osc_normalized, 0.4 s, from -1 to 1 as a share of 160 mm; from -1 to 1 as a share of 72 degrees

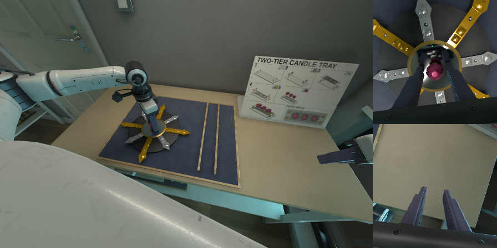R 437 -291 177, 32 -4 -95, 36 -92 16, 35. L 421 323 49, 0 0 -100, 55 84 0, 48. Base. Head 23 50. Camera 140 30 509, 58 25 -77, 39 -92 0

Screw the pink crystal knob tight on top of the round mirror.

[0.000, 0.000, 0.000, 0.000, 0.000, 0.000, 0.46, 0.000, -0.002, 0.206, 0.002, -0.006, 0.019, 0.25, 0.000, 0.000, 0.000, 0.000, 0.000]
